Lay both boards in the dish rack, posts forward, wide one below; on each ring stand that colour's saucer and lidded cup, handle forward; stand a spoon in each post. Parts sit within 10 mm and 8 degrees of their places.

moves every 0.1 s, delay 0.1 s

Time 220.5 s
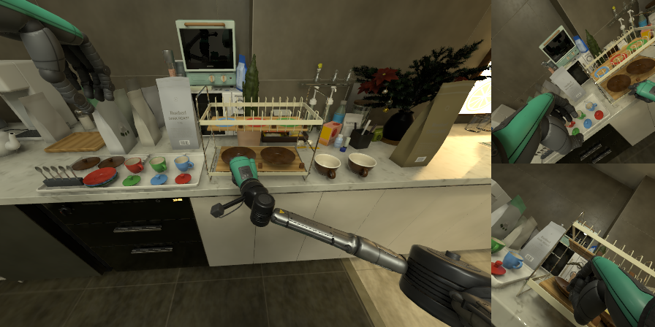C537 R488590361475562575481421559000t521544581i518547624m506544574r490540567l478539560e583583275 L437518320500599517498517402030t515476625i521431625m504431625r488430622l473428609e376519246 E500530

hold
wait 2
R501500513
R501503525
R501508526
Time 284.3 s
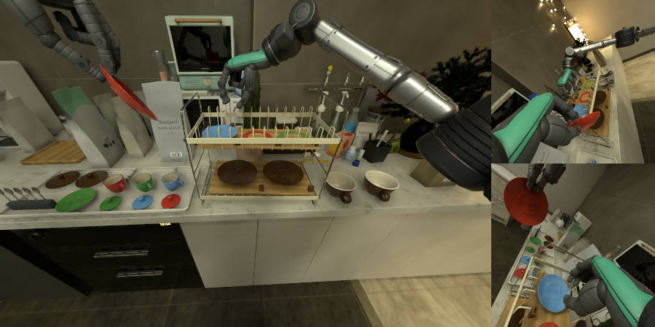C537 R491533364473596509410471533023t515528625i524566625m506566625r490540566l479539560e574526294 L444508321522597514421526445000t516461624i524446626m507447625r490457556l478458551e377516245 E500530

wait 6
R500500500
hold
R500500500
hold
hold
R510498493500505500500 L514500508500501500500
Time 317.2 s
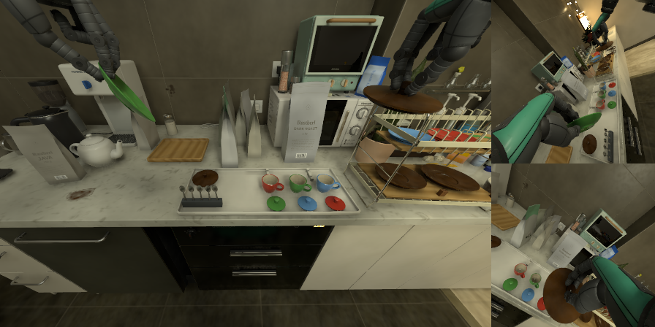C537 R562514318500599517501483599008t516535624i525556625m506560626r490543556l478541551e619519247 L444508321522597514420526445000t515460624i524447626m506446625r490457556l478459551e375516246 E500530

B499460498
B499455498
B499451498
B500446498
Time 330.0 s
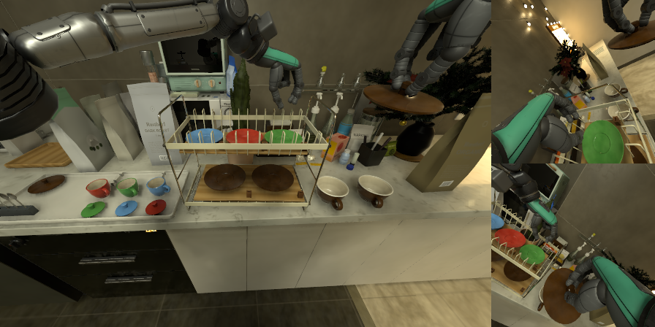C537 R562514318500599517501483599009t515534625i523557625m507559626r490543556l478541551e621519247 L527530361523597510412526459023t515472625i523434626m506434625r490460566l479461560e435506291 E500530

R509523518498500500500 L471496486499489501500
R512534526497499500500 L455493479499484501500e452474471
R511538528497499500500 L448492475499482501500e453472463
R512542530497499500500 L445491474499480500500e455474458
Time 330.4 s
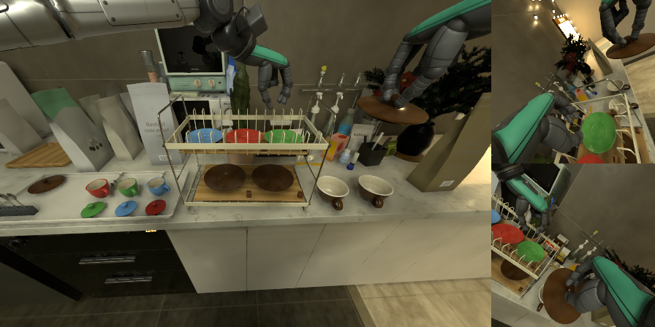C537 R565522324500599515500485599009t515534625i523557625m507559626r490543556l478541551e621522247 L517529356521597513418524448023t515472625i523434626m506434625r490460566l479461560e423501284 E500530

R514543531497500500500 L446492474498480501500e460479457
R514542533497500500500 L446492475498480501500e462488459
R514542533497500500500 L446493475498481502500e461501465
R513542532497499500500 L446493475498481502500e460514472
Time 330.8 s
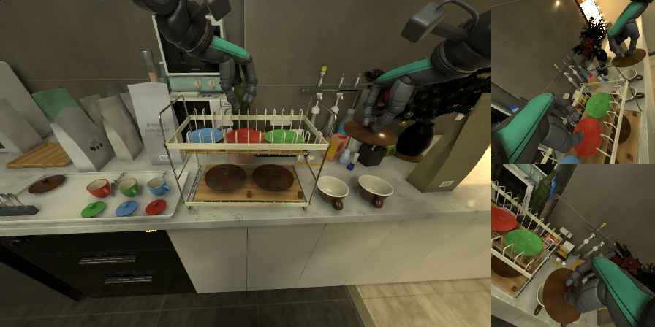C537 R570539337500600509499491600009t515534625i523557625m507559626r490543556l478541551e622527248 L495526346517597517435524428023t515472625i523434626m506434625r490460566l479461560e405492268 E500530

R513541532498499500500 L446492475498480502500e462521476
R513542532498499500500 L445492475498480502500e466524477
R514542532497500500500 L446492475498480502500e469526478
R513541532497500500500 L446491475498480502500e473527480
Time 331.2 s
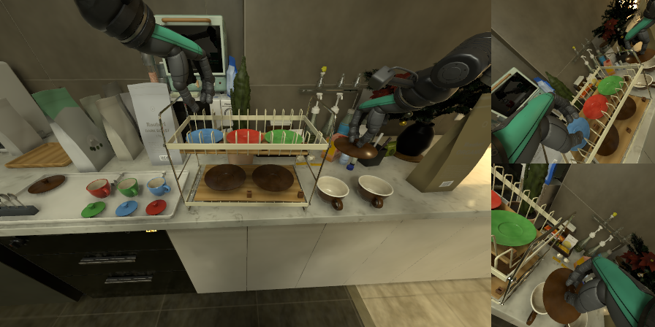C537 R576556349500600505498495600009t515534625i523557625m507559625r490543556l478541551e621530252 L473524336511598518457521412023t515472625i523434626m506434625r490460566l479461560e390500257 E500530

R513539530498499500500 L446491476498480502500e477527482
R510532525498499500500 L445492476498480502500e480526481
R507522518 L447492477498481502500e484523482
R503510510 L456493480498484502500e488518486
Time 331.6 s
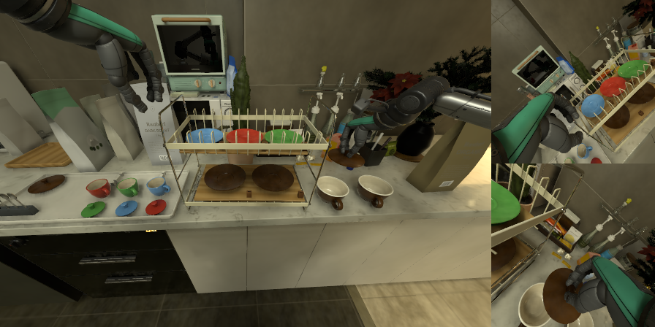C537 R581572360500600500497500600009t515534625i523557625m507559625r490543556l478541551e618532259 L451520327505598519482520404023t515472625i523434626m506434625r490460566l479461560e379511248 E500530

L468495485498488502500
L483497491
Ri499493498 L493499497
hold
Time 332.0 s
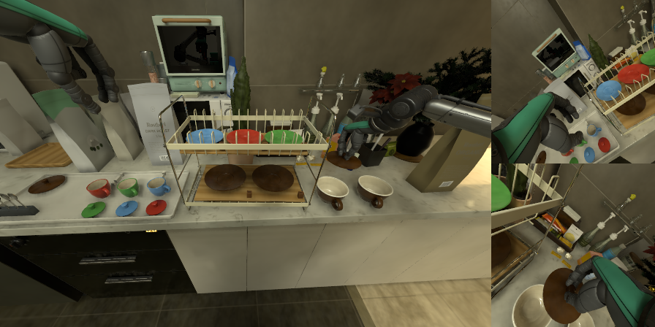C537 R582575363500600500497500600009t515534625i523557625m507559625r490543556l478541551e617533261 L438519321501598518499518402023t515472625i523434626m506434625r490460566l479461560e376517244 E500530

hold
hold
L500499499500499500500
R500499499
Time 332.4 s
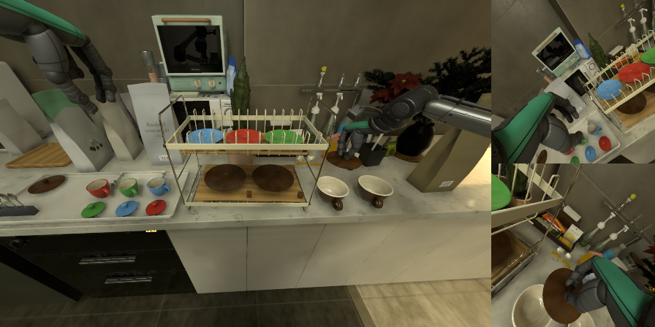C537 R582575363500600500497500600009t516534625i524557626m507559626r490543556l478541551e617533261 L437519321500598517498517402023t515472625i523434626m506434625r490460566l479461560e376517244 E500530

hold
hold
R496510494
R492521489501500499500
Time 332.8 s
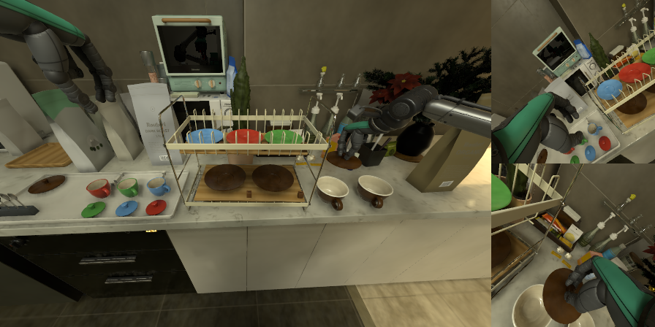C537 R582575363500600500497500600009t516534625i524557626m507559626r490543556l478541551e617533261 L437519321500598518499518402023t515472625i523434626m506434625r490460566l479461560e376517244 E500530

R489532483502500499500
R488535481502500499500
R490533483
R493528489501500500500
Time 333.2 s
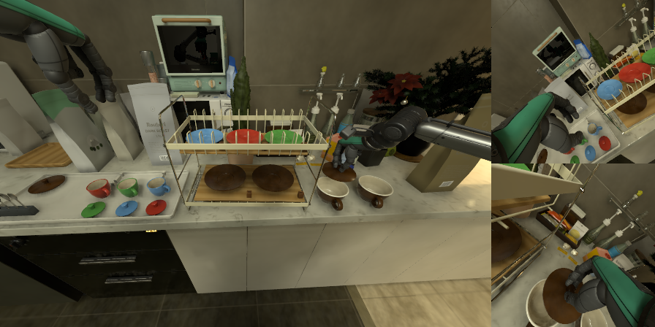C537 R578586357501600502497498600009t516534625i524557626m507559626r490543556l478541551e619536257 L437519321500598518499518402023t515472625i523434626m506434625r490460566l479461560e376517244 E500530

R497522495
R499517498
R499508500
hold
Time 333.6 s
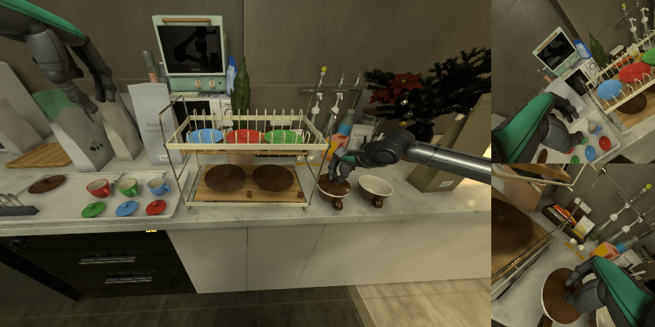C537 R576597354501600503497497600009t516534625i524557626m507559626r490543556l478541551e620539255 L437519321500598518499518402023t515472625i523434626m506434625r490460566l479461560e376517244 E500530

hold
hold
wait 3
R500498500
hold
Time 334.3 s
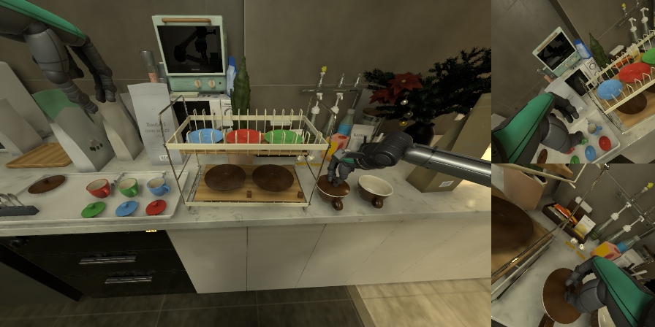C537 R576597354501600503497497600009t516534625i524557626m507559626r490543556l478541551e620539255 L437519321500598518499518402023t515472625i523434626m506434625r490460566l479461560e376517244 E500530

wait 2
R500500500
R500501500
R500502500
R500503500
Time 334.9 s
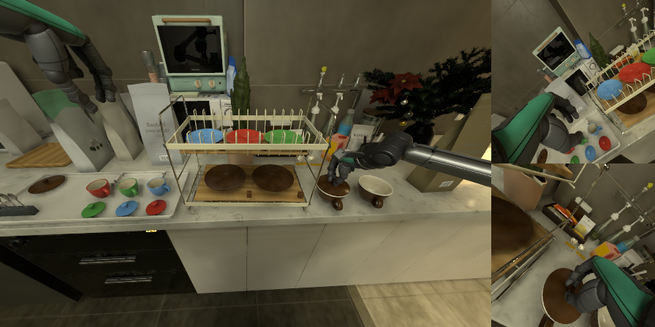C537 R576597355501600503497497600009t516534625i524557626m507559626r490543556l478541551e620539256 L437519321500598518499518402023t515472625i523434626m506434625r490460566l479461560e376517244 E500530

R500503500
R500499500
hold
hold
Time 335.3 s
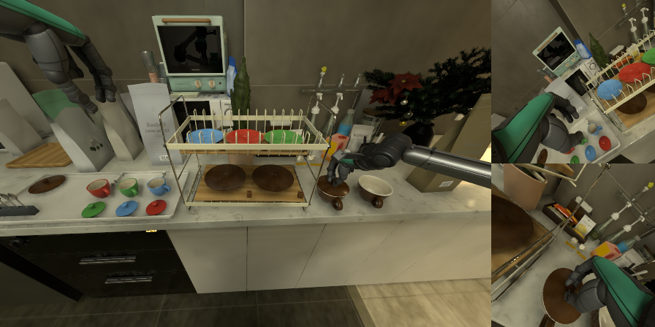C537 R576598355501600503497497600009t516534625i524557626m507559626r490543556l478541551e620540256 L437519321500598518499518402023t515472625i523434626m506434625r490460566l479461560e376517244 E500530

hold
hold
hold
Rt501519493i499494498m498489495
R501500499t500509497i499497499m499495498
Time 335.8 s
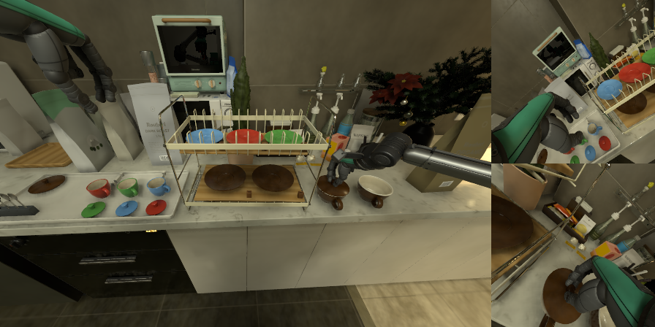C537 R576597355501600503497497600009t516534625i524557626m507559626r490543556l478541551e620540256 L437519321500598518499518402023t515472625i523434626m506434625r490460566l479461560e376517244 E500530

Rt500499500i499500500m501500500
Ri500501500m501501500
Rt500498500i500502500m501501500
Rt500498500i500502500m500502500
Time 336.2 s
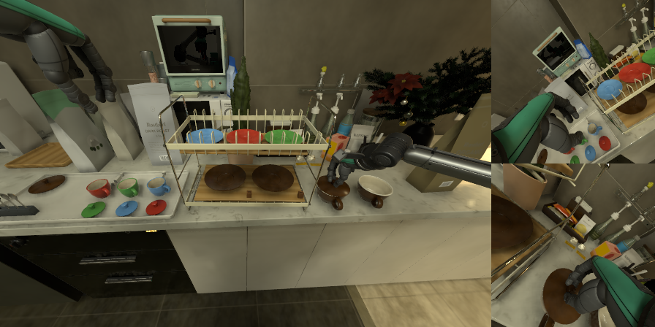C537 R576597355501600503497497600013t516532625i524558626m507561626r490543556l478541551e620540255 L437519321500598518499518402023t515472625i523434626m506434625r490460566l479461560e376517244 E500530

Rt500497500i500503500m500503500
Rt500492500i500510500m500509500r500498503l501498502
Rt500494500m499507500r500498506l501498505
Rr500499504l500499504
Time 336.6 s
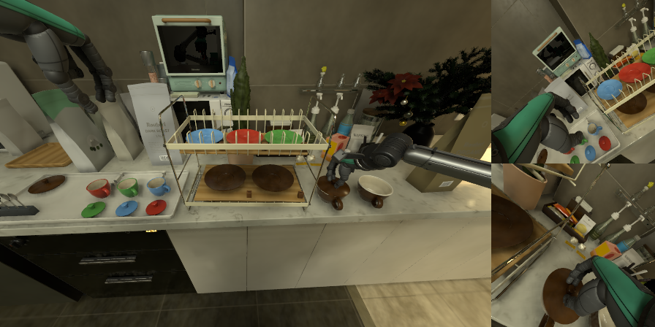C537 R576598354501600503497497600025t516526625i524565626m507567626r490541557l479540552e620540255 L437519321500598518499518402023t515472625i523434626m506434625r490460566l479461560e376517244 E500530

Rt499499500r499501505l500499503
Rr500500504l500500502
Rr500500503
Rm500500499r500500502l501500502
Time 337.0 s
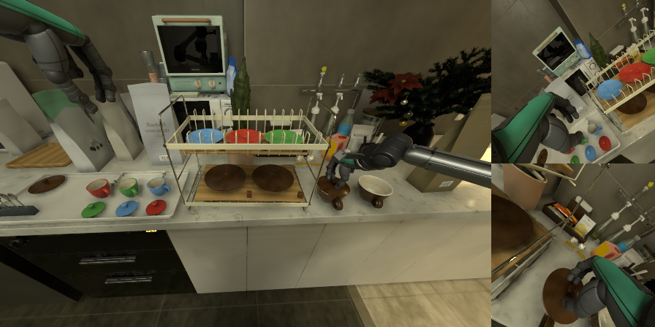C537 R576598354501600503497497600030t515524625i524569626m506570626r490541564l478539557e620540255 L437519321500598518499518402023t515472625i523434626m506434625r490460566l479461560e376517244 E500530

Rr500500502
R500494500l500500502
R500486500r500499501
R499475500l500500501
R499468500
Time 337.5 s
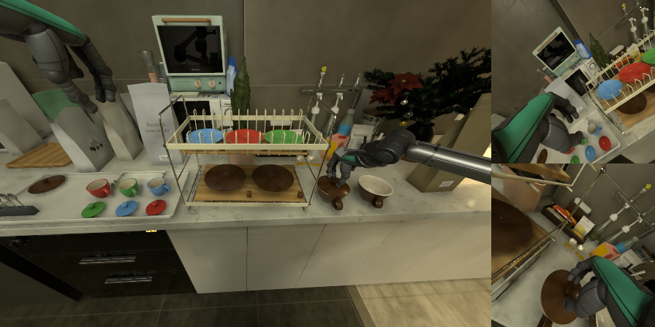C537 R576594355501600503497497600030t515524625i524569626m506569625r490540566l478539559e620539255 L437519321500598518499518402023t515472625i523434626m506434625r490460566l479461560e376517244 E500530

R499468499
R500474500
R500485500
R501493500
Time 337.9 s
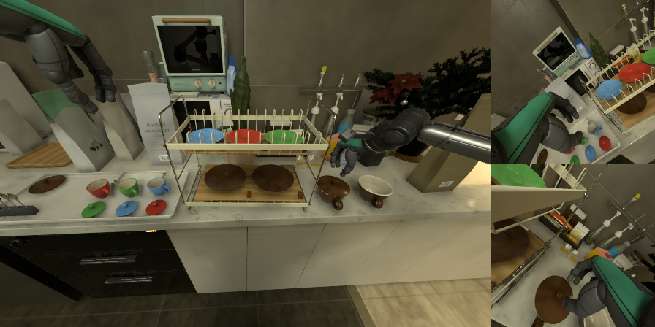C537 R576583355501600503497497600030t515524625i524569626m506569625r490540566l478539559e620537255 L437519321500598518499518402023t515472625i523434626m506434625r490460566l479461560e376517244 E500530

hold
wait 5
R499501500
hold
hold
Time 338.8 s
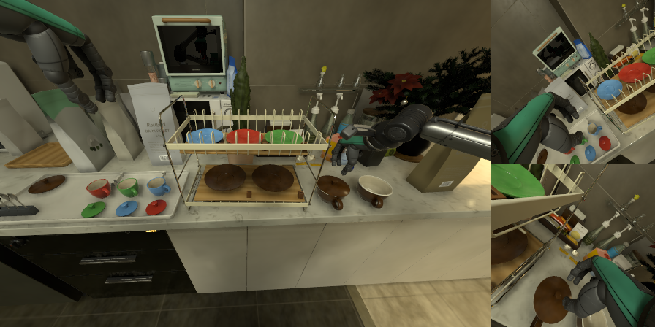C537 R576582355501600503497497600030t515524625i524569626m506569625r490540566l478539559e620537255 L437519321500598518499518402023t515472625i523434626m506434625r490460566l479461560e376517244 E500530

hold
R500483496
R500466493
R500450491
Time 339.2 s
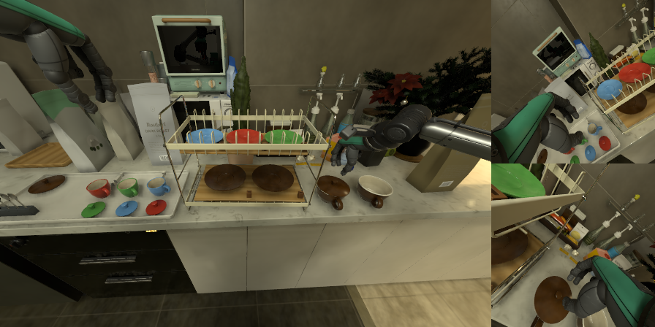C537 R576581354501600503497497600030t515524625i524569626m506569625r490540566l478539559e620536255 L437519321500598518499518402023t515472625i523434626m506434625r490460566l479461560e376517244 E500530

R500444490e500484499
R500440489
R500440489
R499442489
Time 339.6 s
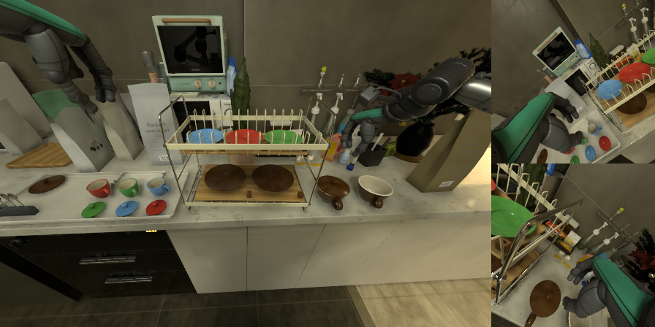C537 R576559351501600504497496600030t515524625i524569626m506569625r490540566l478539559e620531254 L437519321500598518499518402023t515472625i523434626m506434625r490460566l479461560e376517244 E500530

R499441489
R498441486
R495443482501500500500e494481503
R489451472503501500500e498484496
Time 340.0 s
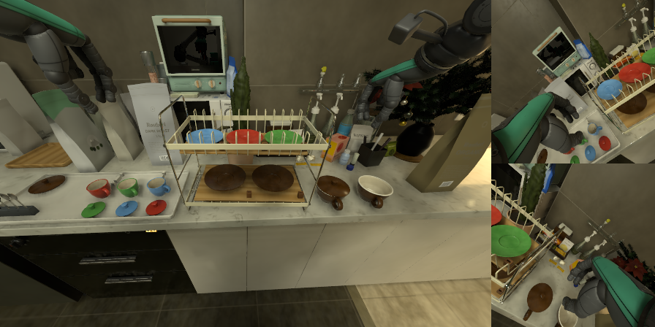C537 R576536346501600503497497600030t515524625i524569626m506569625r490540566l478539559e618525256 L437519321500598518499518402023t515472625i523434626m506434625r490460566l479461560e376517244 E500530

R483462462505502500500e502488489
R477476453506502500500
R475489451507502500500
R478497458506502501500
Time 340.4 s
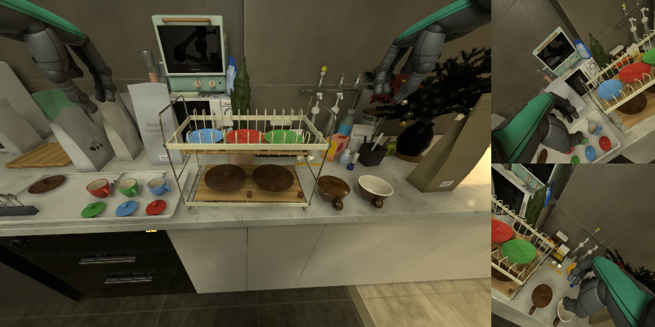C537 R569520332501599510499490600030t515524625i524569626m506569625r490540566l478539559e619520252 L437519321500598518499518402023t515472625i523434626m506434625r490460566l479461560e376517244 E500530

R483499469505501501500
R491501483
R496501494
hold
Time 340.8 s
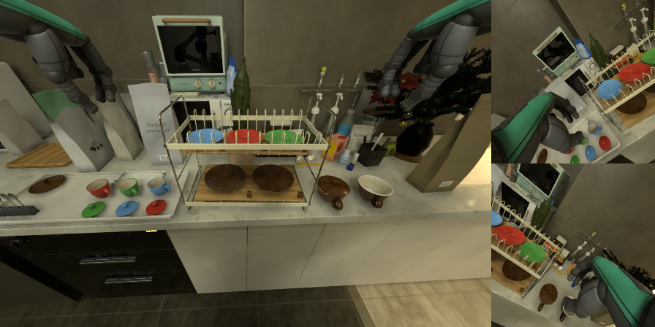C537 R562518319501598518501482598030t515524625i524569626m506569625r490540566l478539559e621522247 L437519321500598518499518402023t515472625i523434626m506434625r490460566l479461560e376517244 E500530

hold
hold
B500501500
B500504500
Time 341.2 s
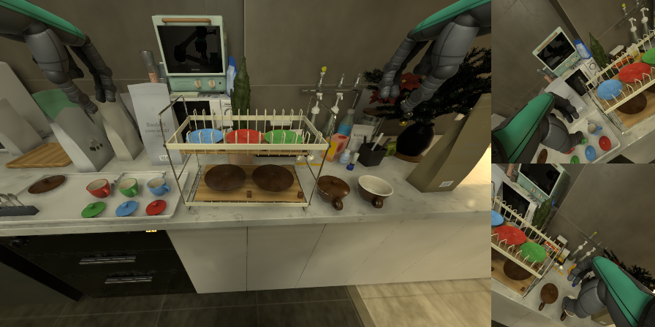C537 R562519319500599517501483599030t515524625i524569626m506569625r490540566l478539559e621522247 L437519321500598518499518402023t515472625i523434626m506434625r490460566l479461560e376517244 E500530

B500508500
B500513500
B499518500
B499523501
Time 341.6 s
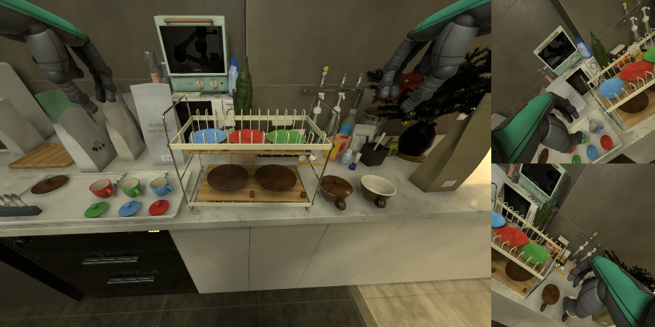C537 R562519319500599517501483599030t515524625i524569626m506569625r490540566l478539559e622522247 L437519321500598518499518402023t515472625i523434626m506434625r490460566l479461560e376517244 E500530

B499527501
B499531501
B499536500
B499540500
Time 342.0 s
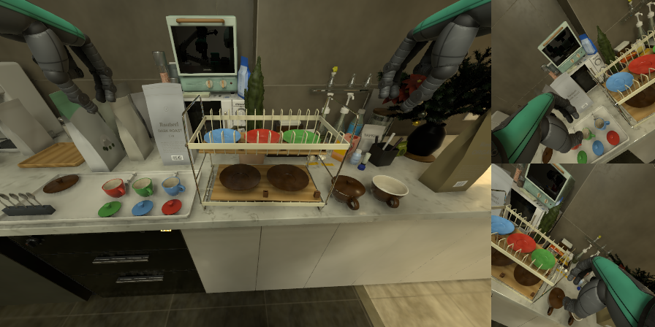C537 R562519319500599517501483599030t515524625i524569626m506569625r490540566l478539559e623522247 L437519321500598518499518402023t515472625i523434626m506434625r490460566l479461560e377517244 E500530

B499543500
R498499500 B498546501
B498550501
B498554501
